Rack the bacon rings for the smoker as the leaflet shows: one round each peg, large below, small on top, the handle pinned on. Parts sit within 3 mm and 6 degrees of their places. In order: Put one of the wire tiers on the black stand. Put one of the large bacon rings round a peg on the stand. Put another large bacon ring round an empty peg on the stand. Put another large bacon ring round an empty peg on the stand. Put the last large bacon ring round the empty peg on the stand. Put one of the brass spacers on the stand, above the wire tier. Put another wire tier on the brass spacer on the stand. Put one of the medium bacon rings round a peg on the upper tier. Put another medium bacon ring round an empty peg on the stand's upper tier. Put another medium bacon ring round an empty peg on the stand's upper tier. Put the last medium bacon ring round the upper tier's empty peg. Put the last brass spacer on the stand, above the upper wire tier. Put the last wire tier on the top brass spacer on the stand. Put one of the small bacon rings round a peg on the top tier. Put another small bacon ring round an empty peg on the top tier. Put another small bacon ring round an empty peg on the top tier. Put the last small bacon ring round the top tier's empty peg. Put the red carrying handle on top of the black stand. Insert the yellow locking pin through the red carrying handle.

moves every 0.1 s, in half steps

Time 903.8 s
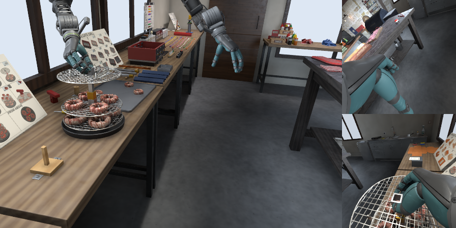C525 R425567488561578486477500403021t514528624i524564626m507565625r490542556e365506599 L564567521500600500425500566096t515512623i521394624m504394625r487393622e548528628

R499522498e489502486
R500528500
R500536500
R500546500
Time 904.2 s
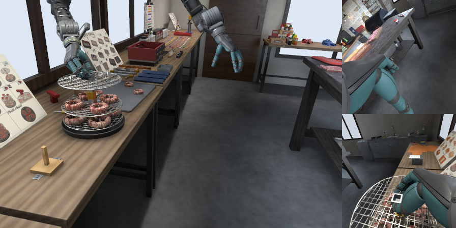C525 R425573488561578486477500403021t514528624i524564626m507565625r490542556e364507596 L563567521500600500425500566096t515512623i521394624m504394625r487393622e549528628

R500552500
R500546500
R500534500t503517495i499491497m499492497r500501499
R500518500
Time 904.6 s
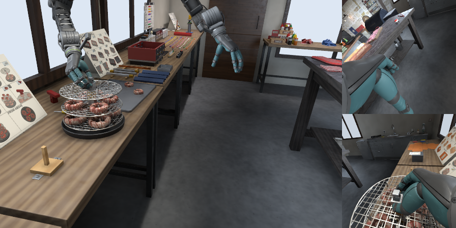C525 R425582488561578486478500403021t514528624i524564626m506565625r490543556e365511595 L564567521500600500425500566096t515512623i521394624m504394625r487393622e549528628

hold
hold
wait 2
Rt502513497i499493498m500494498
R500496500t501504499i500498499m500498499
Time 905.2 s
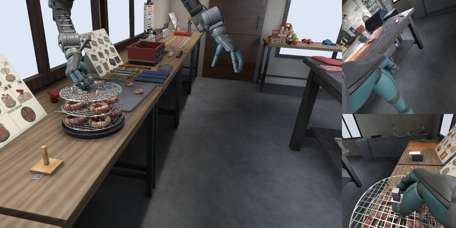C525 R425583488561578486477500403021t515528624i524564626m506565625r490543555e365511594 L564567521500600500425500566096t515512623i521394624m504394625r487393622e549528628

Rt500499500i500501500m500501500
R496492500t500497500i500503500m500503500
R482478502t500495500i500505500m500505500
R464460504502502503500t501483500i500518500m500516500r500498504
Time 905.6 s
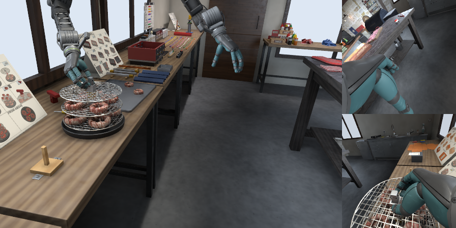C525 R423580488561578486477500403030t514523624i524569626m506569625r490543555e364509595 L564567521500600500425500566096t515512623i521394624m504394625r487393622e549528628

R442456499505510511500t501480500i500522500m500521500r500497506
R427460490506518520500r500497507e501474523
R421470485509524525500r500499506e499482513
R420472483510524527500t500498500i500501500r500500505e496488505
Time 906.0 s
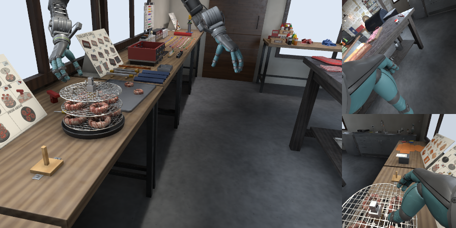C525 R407572486547587483465501406068t515505624i524589626m506588625r490540564e362503598 L563567521500600500425500566096t515512623i521394624m504394625r487393622e549528628

R421474482510524527500e500500500
R427476483512524526500e502508496
R441482486510520522500e502510492
R457488489507514515500e499508491
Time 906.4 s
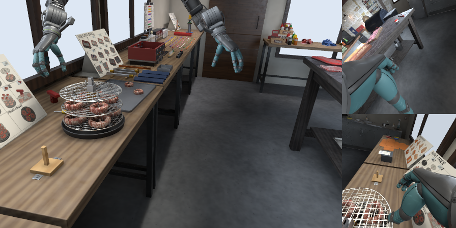C525 R393568483529594484451500413068t515505624i524588626m506589625r490540566e362504598 L564567521500600500425500566096t515512623i521394624m504394625r487393622e548528628

R477494494
R492498498502502503500
hold
hold
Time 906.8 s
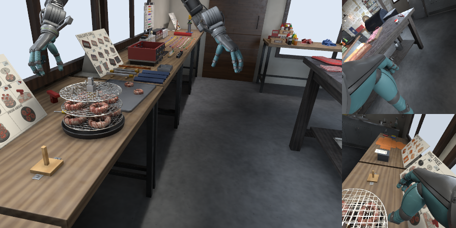C525 R391568482527595484449500414068t515505624i524588626m506589625r490540566e362504597 L564567521500600500425500566096t515512623i521394624m504394625r487393622e548528628

B500501500
B497505502
B492513505
B487524508
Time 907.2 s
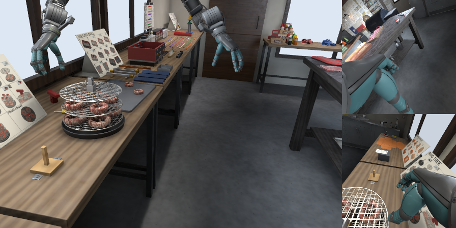C525 R392567485527595485450500413068t515505624i524588626m506589625r490540566e362504599 L565567525500600500425500566096t515512623i521394624m504394625r487393622e549528631

B482534511
B476542514
B472548516
B471555518
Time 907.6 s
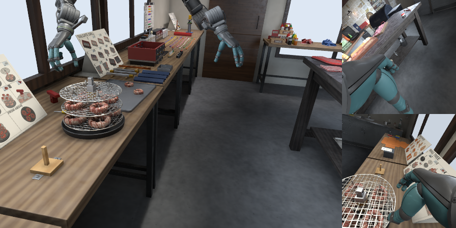C525 R402568503528595486453501412068t515505624i524588626m506589625r490540566e366504613 L572567550500600500422500563096t515512623i521394624m504394625r487393622e552528653

B470560519
B469562521
B469563521
B471562520
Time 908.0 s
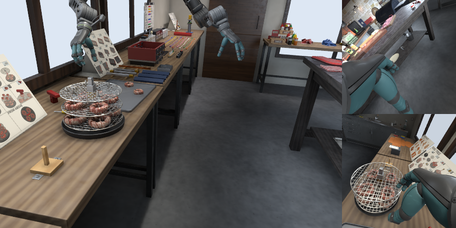C525 R415568528529595488459501409068t515505624i524588626m506589625r490540566e373504636 L583567585500600500418500558096t515512623i521394624m504394625r487393622e556528686

B473560519
B476556518
B479550516
B483542513
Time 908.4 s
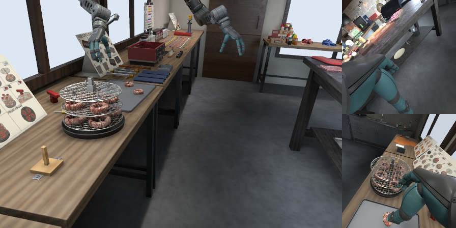C525 R427568550529595489463501407068t515505624i524588626m506589625r490540566e380504657 L591567616500600500416500554096t515512623i521394624m504394625r487393622e559528716

B487533510
B491523508
B495513504
hold
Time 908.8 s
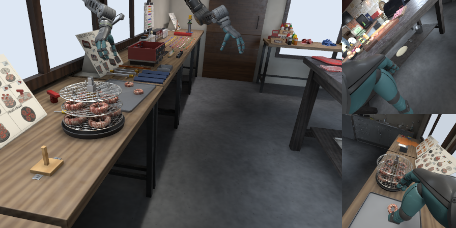C525 R431568559529595489465500406068t515505624i524588626m506589625r490540566e382504666 L594567627500600500415500552096t515512623i521394624m504394625r487393622e560528730

hold
hold
hold
hold
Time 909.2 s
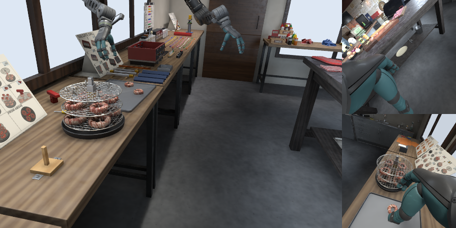C525 R431568558530595489465500406068t515505624i524588626m506589625r490540566e382504666 L594567626500600500415500552096t515512623i521394624m504394625r487393622e560528729

hold
R494524494502506506500
R490554488505514511500
R485582481508522516500
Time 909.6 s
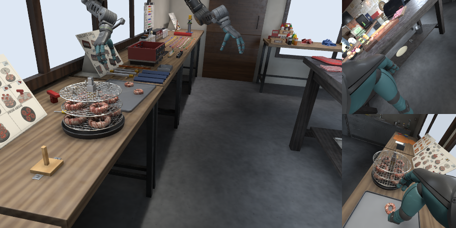C525 R429575556524597490459501409068t515505624i524588626m506589625r490540566e385509665 L594567626500600500415500552096t515512623i521394624m504394625r487393622e560528729

R482598476510526520500e551580469
R479606475511528521500e550576456
R479610475514528522500e529558434
R479608475514526522500e503536410
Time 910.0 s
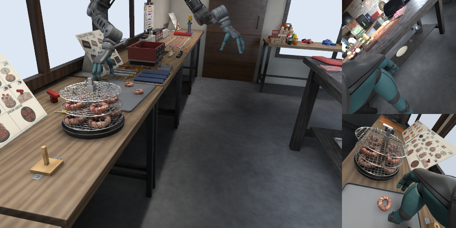C525 R424597552508600496442501419068t515505624i524588626m506589625r490540566e394524656 L594567626500600500415500552096t515512623i521394624m504394625r487393622e560528729

R479602475512524518500e491520398
R485582484509518513500e492510417
R493560493e492504443
R497532499e494500473
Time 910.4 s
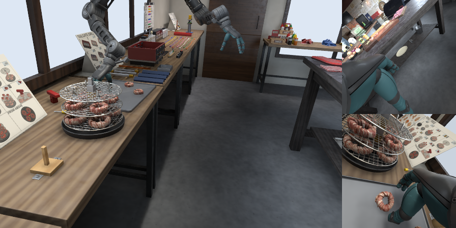C525 R421613548500600500434500425068t515505624i524588626m506589625r490540566e393527639 L594567626500600500415500552096t515512623i521394624m504394625r487393622e560528729

Re496498491
R500500500500500500500
hold
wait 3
R499498498
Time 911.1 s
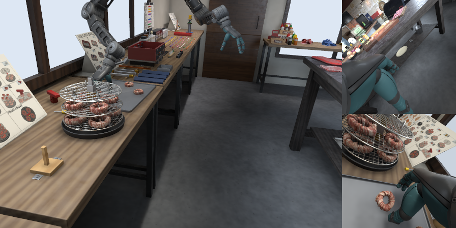C525 R421613548500600500434500425068t515505624i524588626m506589625r490540566e392527638 L594567626500600500415500552096t515512623i521394624m504394625r487393622e560528729

hold
hold
hold
R512518490
R520534480
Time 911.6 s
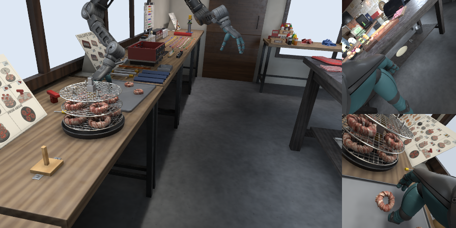C525 R421614548500600500434500425068t515505624i524588626m506589625r490540566e393527637 L594567626500600500415500552096t515512623i521394624m504394625r487393622e561528729

R521542481
R511540491
R502528499
hold
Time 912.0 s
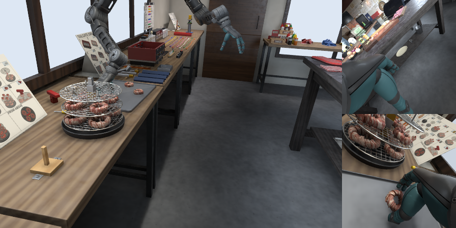C525 R424622545500600500434500425068t515505624i524588626m506589625r490540566e398531634 L594567626500600500415500552096t515512623i521394624m504394625r487393622e560528729

hold
hold
Rt500512500i500489500m500488500
hold
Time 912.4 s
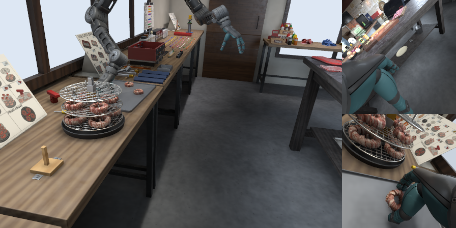C525 R424622545500600500434500425063t515507625i524586626m506586625r490540566e398531634 L594567626500600500415500552096t515512623i521394624m504394625r487393622e560528729

Rt500511500i500489500m500488500
Rt500510500i500489500m500489500
Rt500503499i499498499m500499499
Rt501509499i499498499m500498499r500500497
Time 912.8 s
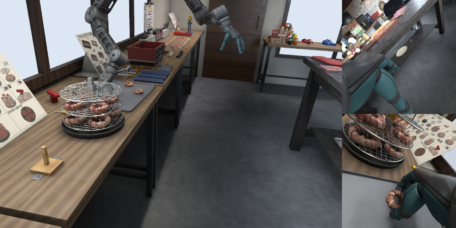C525 R424622545500600500434500425047t515514625i524575626m506576626r490540566e398531634 L594567626500600500415500552096t515512623i521394624m504394625r487393622e560528729

Rt501515497i499497498m500497498
Ri499495499m500495499r500500497
R500486500t500514498i499491499m500492498r500500497
R500462500m500491498
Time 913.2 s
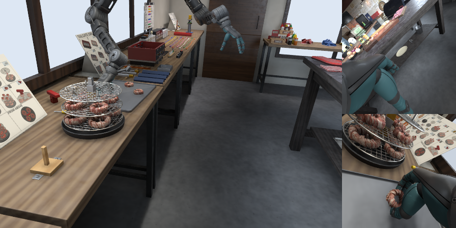C525 R424621545500600500434500425045t515517624i524577625m506577625r490540562e398531634 L594567626500600500415500552096t515512623i521394624m504394625r487393622e560528729

R498432497500502500500r500500497e473480503
R493408490t501514498r500500497e467474500
R490396478500504500500e468474495
R485394469501506502500m500493499r500501498e474478489
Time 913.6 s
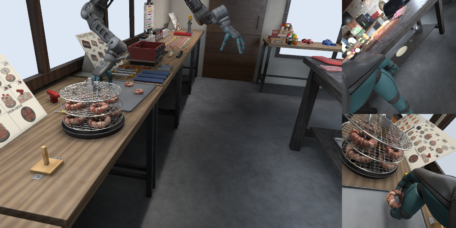C525 R423604543500600500432500426044t515516624i524576625m506576625r490540558e392526635 L594567626500600500415500552096t515512623i521394624m504394625r487393622e561528729

R482394464501506502500e478480481
R479396461500506500500e480482477
R481402453500508500500r500501499e487486465
R481410438500512500500e498494449
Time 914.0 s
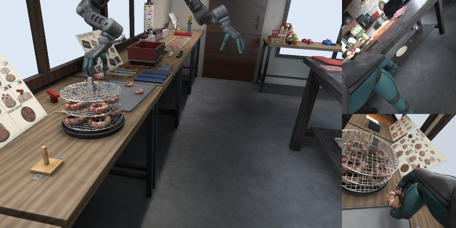C525 R419583535500600500429500430044t515516624i524576625m506576625r490542557e388523630 L594567626500600500415500552096t515512623i521394624m504394625r487393622e561528729

R484428420500514500500e511502429
R487456403501516502500m500493498r500501499e525508410
R491478394501518502500e535508399
R493492390500520500500e541502397
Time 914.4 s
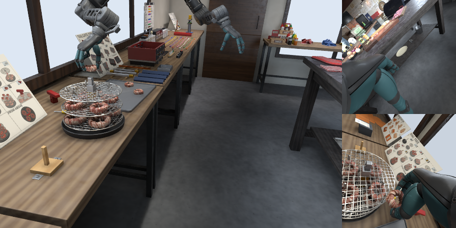C525 R417572517500600500421500438044t515516624i524576625m506576625r490543556e392524613 L594567626500600500415500552096t515512623i521394624m504394625r487393622e560528729

R496506410500516500500
R498520442498510501500
R500526474
R499516491
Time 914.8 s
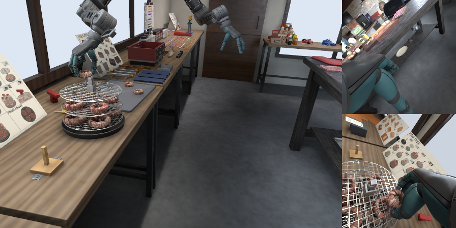C525 R416575503500600500416500445044t515516624i524575625m506576625r490543556e398524601 L594567626500600500415500552096t515512623i521394624m504394625r487393622e560528729

R499504498500500500500
hold
hold
hold
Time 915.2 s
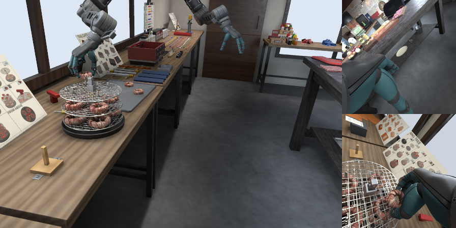C525 R416575503500600500416500445044t515516624i524575625m506576625r490543556e398524600 L594567626500600500415500552096t515512623i521394624m504394625r487393622e561528729

R501516497
R501532497
R502538499
R500532500
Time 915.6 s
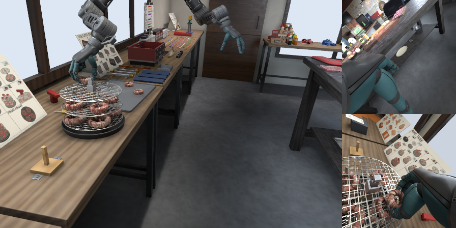C525 R416581502500600501416500445044t515516624i524575625m506576625r490543556e400525600 L594567626500600500415500552096t515512623i521394624m504394625r487393622e561528729

R499518498
R500508500
hold
hold
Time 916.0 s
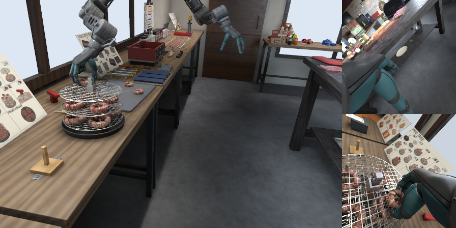C525 R416583502500600500416500445044t515516624i524575625m506576625r490543556e401526600 L594567626500600500415500552096t515512623i521394624m504394625r487393622e561528729

R500500500t501511499i500495500m500495499
Rt500504500i500498500m500498500
R500502500t500499500i500501500m500501500
Rt500497500i500503500m500503500
